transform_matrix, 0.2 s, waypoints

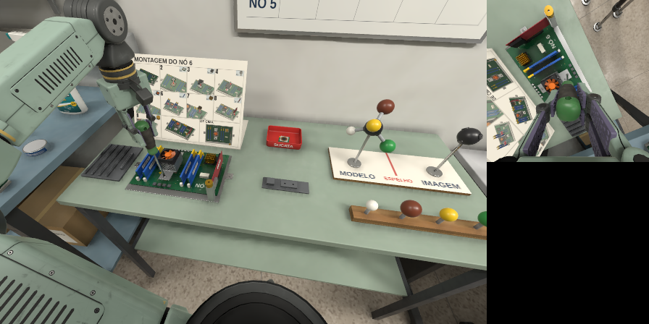R 620 325 195, 0 0 -100, -86 51 0, 31. Base. Head 9 46. Camera 235 12 529, 69 11 -72, 15 -99 0
matrix: -0.506 -0.862 0.000 0.620 -0.862 0.506 0.003 0.325 -0.002 0.002 -1.000 0.195; gripper: 0.031
base: 0.000 0.000 0.000
head: 0.151 0.800

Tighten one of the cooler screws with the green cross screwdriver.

matrix: -0.415 -0.910 -0.005 0.620 -0.910 0.415 0.001 0.325 0.001 0.006 -1.000 0.208; gripper: 0.022
